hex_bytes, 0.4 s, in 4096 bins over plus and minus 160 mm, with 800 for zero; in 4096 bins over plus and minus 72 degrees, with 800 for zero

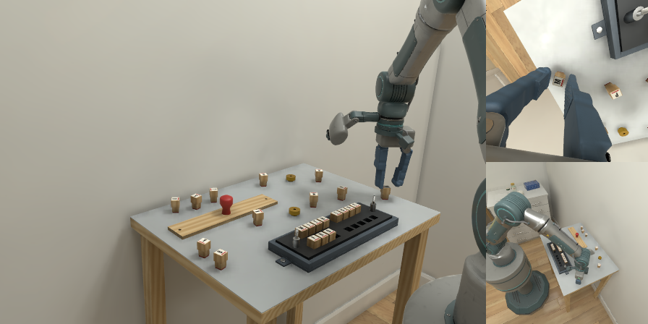R 369 445 1107, 0 100 0, -100 0 -3, 29. Camera 494, 1 34 94, 100 -2 0

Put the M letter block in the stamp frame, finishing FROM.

8037CF8EE800800800AE5
